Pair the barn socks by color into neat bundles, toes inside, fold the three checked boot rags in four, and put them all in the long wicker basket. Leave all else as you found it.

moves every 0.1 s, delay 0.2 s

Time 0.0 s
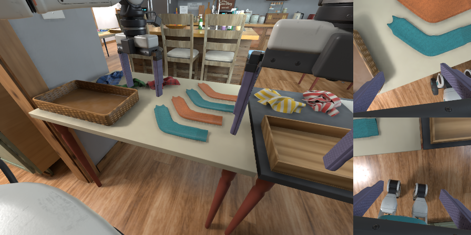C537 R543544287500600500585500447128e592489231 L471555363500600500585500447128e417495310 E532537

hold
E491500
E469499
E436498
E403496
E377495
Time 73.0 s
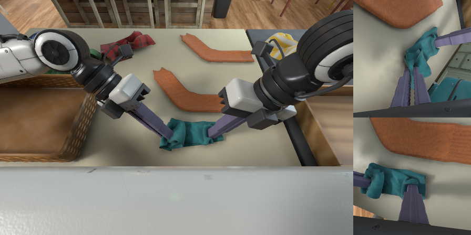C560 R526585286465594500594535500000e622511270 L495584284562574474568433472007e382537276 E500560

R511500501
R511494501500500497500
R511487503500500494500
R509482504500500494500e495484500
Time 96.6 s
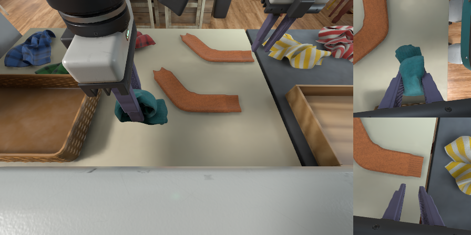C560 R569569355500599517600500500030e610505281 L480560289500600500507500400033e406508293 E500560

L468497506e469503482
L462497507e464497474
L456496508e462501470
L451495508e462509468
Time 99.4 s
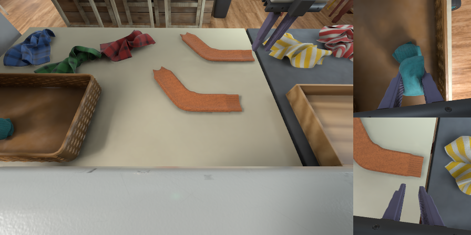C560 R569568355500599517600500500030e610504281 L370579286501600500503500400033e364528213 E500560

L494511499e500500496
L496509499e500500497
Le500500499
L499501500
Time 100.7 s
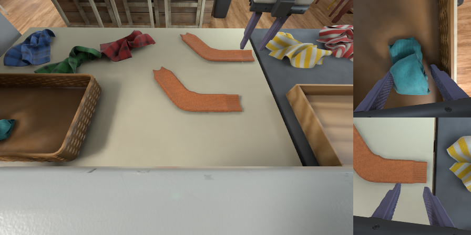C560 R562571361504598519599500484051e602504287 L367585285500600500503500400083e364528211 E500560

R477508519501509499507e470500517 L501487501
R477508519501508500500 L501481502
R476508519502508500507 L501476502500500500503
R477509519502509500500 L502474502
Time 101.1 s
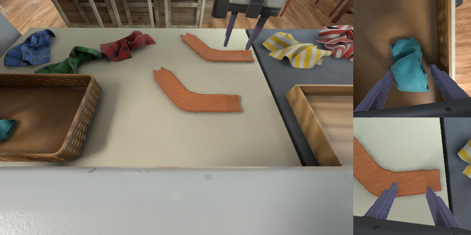C560 R551575370507598520596499471065e589506295 L368580286500600500504500400083e364528212 E500560

R478507518503509500507 L502473503
R480506516503508499500 L501473502
R483506514502508499507 L502475502
R487505512502509500500 L501480502
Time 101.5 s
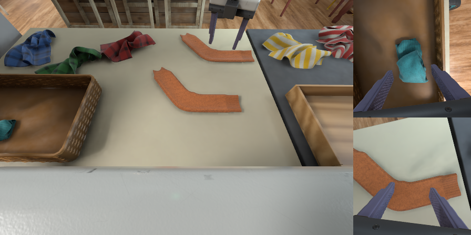C560 R542578377511597522591499458079e575509300 L368568287500600500503500400086e363527217 E500560

R490503509502508500500 L501485502
R494502505501505500500 L500492501
L500498500
hold
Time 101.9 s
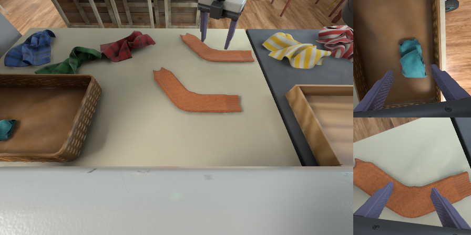C560 R537580381513597522585500448086e566512302 L369561287500600500504500400086e363527220 E500560

hold
R500503498 L506499504500498499497
R500508496 L512497508501497499492
R500511496 L517496511501496498500
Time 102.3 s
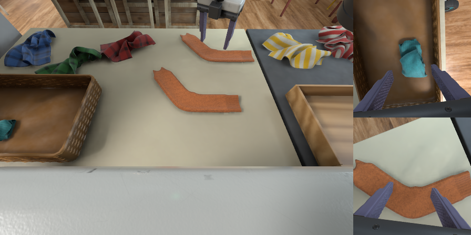C560 R537580381513597522585500448086e567512302 L370561288501600500505500400086e363527221 E500560

R500511496 L521495513501495498487
R499509497 L524494516501495498500
R500507499 L527494518501496498496
R500505500 L530493519501496498500
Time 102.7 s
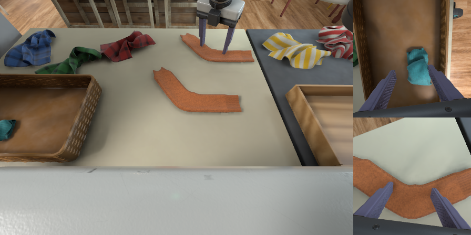C560 R537585379513597522585500448086e569513302 L378559294503600502511502401073e363526227 E500560

R500503500 L532493521501495497495
R500502500 L534493522501495497500
L535493523501496498495
R499501498 L535493523501496498500
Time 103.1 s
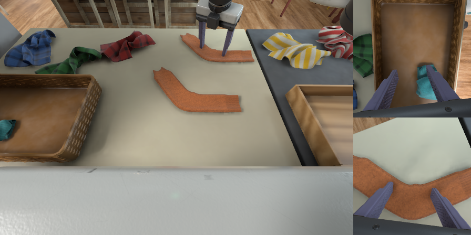C560 R537586379513597522585500448086e569514302 L392556303506600504519502402064e364525239 E500560

R498501494 L535493523501495497495
R496501491 L535494523501495497500
R495501489 L535494523502496498496
R494501487 L534495522502496498500
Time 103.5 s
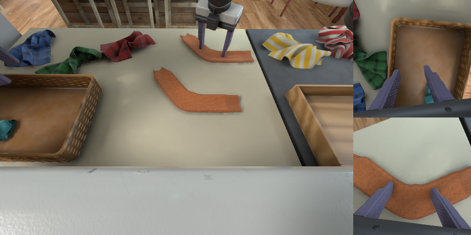C560 R536586377513597522585500448086e571512301 L408553313509599505526503403054e368523254 E500560

R494501486 L533497521501496497497e513491524
R493501485 L532500521501496497500
R492501483 L533501522501496497500
R492501482 L535503523501496497500
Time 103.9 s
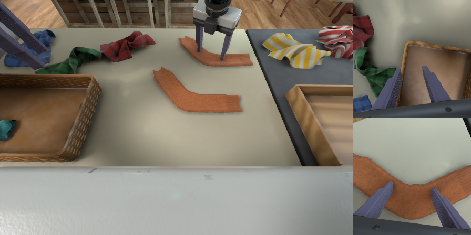C560 R533586371513597522585500448086e574510300 L422551323512599507532503405047e374520265 E500560

R493501482 L536504524501495497495
R492501482e503492497 L537505524501495497500
R492501482 L538505525501496497500
R492501483 L538506525501496498500e523498523
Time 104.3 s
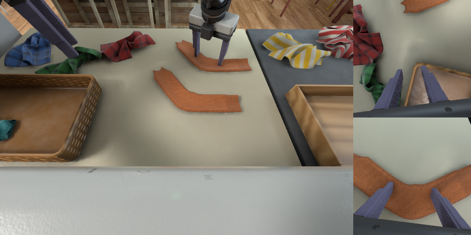C560 R530586363513597522585500448086e576507299 L438553333516598509538502408042e382519277 E500560

R492501484 L538506525502496498495e524495521
R493501484 L537506524502496497500
R493501485 L535505523501496497500
R494501487 L533505522501496497500
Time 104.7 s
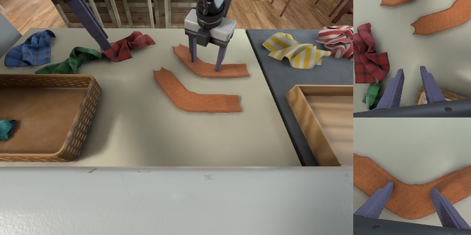C560 R527586356513597522585500448086e577504298 L455555344519598511544502410037e394518287 E500560

R495501488 L531505520502496497495
R496501491 L527505518502496497500
R496501493 L524504516501496497500
L520504513501495497500
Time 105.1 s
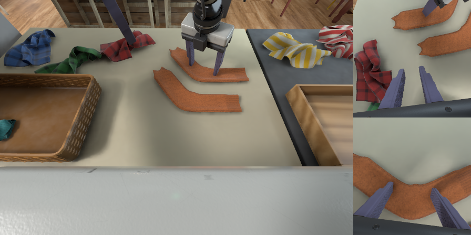C560 R525586351513597522585500448086e578503298 L468557353522597514549501413032e404519294 E500560

L515503510501496497500
L508501505501498498500
L503500502501499499497
hold
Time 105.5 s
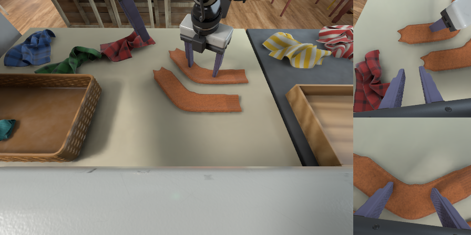C560 R524586350513597522585500448086e578503298 L475558357525596515554500416032e409519296 E500560

hold
R500501500
hold
hold
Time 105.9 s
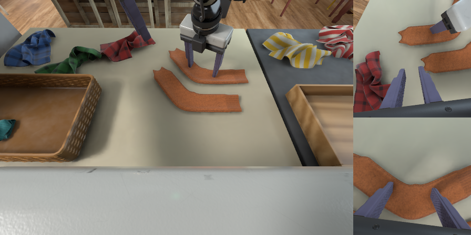C560 R524586350513597522585500448086e578503298 L475558357525596516554500416029e409519296 E500560

hold
R500495501500500500496
R500489501500500500493
R500484501
R501483500500499500488
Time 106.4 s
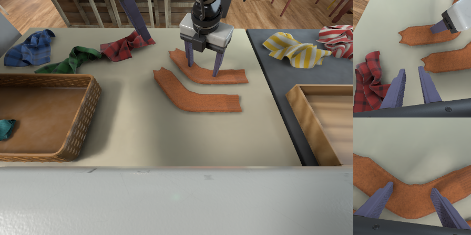C560 R524583350513597522585500448083e578502297 L475559357525596516554500416029e409519296 E500560

R505487499498495500500
R512492497496491501492
R518495496495490502500
R522495495495490502491 L501500501
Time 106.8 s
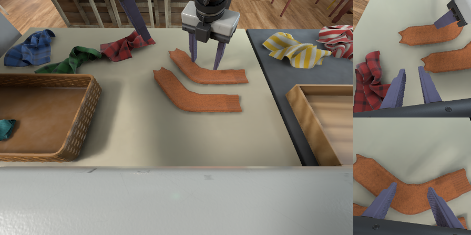C560 R527578349511597520589499454063e581500296 L475558357525596516554500416029e409519296 E500560

R525496494495490502500 L504503503499500501500
R527496494495490501491 L508507506498500501500
R528497494495490501500e523500489 L512511509498500501500
R526497494495489502491 L515514512
